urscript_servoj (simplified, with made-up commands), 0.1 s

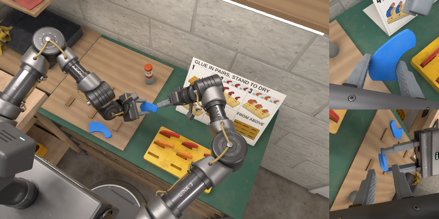R joints 96 25 -101 72 -59 52 99, 562 -87 211, -35 66 -66, -64 34 69, 28. L joints 102 8 -113 119 -55 -46 -37, 534 -11 161, 64 -35 -68, -67 -69 -27, 45. Torso joints 775. Base. Camera 160 -327 1116, 38 22 -90, 51 -86 1
right: servoj([1.6721, 0.4278, -1.7624, 1.2607, -1.0338, 0.9076, 1.7237])
right: rq_move(191)
left: servoj([1.7741, 0.1450, -1.9778, 2.0786, -0.9535, -0.8018, -0.6504])
left: rq_move(150)
set_torso([0.775])
set_base([0.000, 0.000, 0.0000])

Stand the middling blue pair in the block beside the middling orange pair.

right: servoj([1.6577, 0.4274, -1.7497, 1.2758, -1.0261, 0.8858, 1.7362])
left: servoj([1.7744, 0.1453, -1.9779, 2.0793, -0.9544, -0.8014, -0.6494])
left: rq_move(159)
set_base([0.000, 0.000, -0.0001])
